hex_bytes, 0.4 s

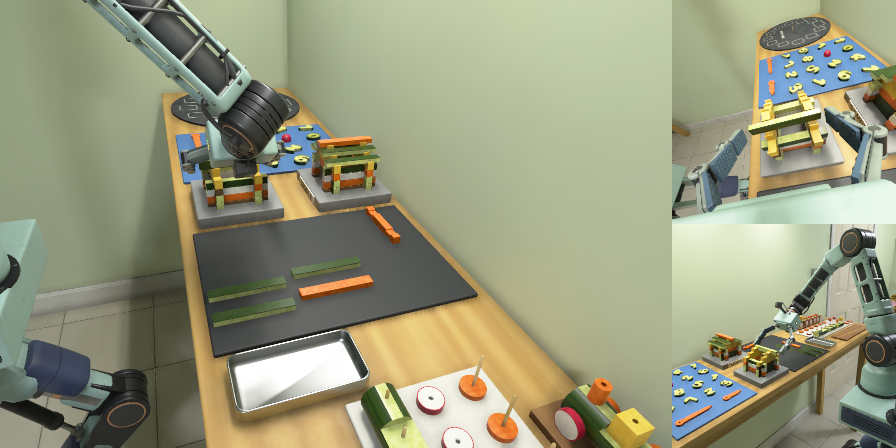R -176 341 749, -30 57 77, 93 0 37, 127. Base. Camera 448, 3 53 85, 100 -5 0

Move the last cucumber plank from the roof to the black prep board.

8017FF807800800800391800800800
